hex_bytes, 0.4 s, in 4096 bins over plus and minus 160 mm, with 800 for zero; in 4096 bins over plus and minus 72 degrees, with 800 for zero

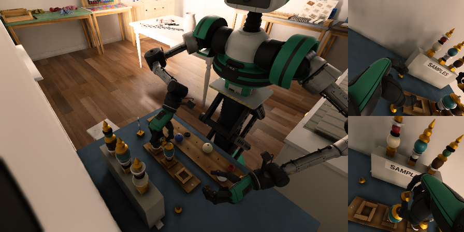R -38 547 460, 12 96 -24, -83 -4 -56, 10, tips 17 29 106, 19 64 108, 6 45 62, -10 43 56, -22 42 51. L 132 589 322, -83 33 45, 48 -1 88, 64, tips 15 -7 125, 24 -86 126, 6 -86 125, -10 -40 66, -21 -39 60. Base. Camera 702, 0 66 76, 100 -1 0

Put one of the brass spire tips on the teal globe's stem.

6E87248168207FD781FFF7FA7E880D7F780D80E800800800800800800800800800800800800800800800560800800800800800800800800800800800800800800800800800800
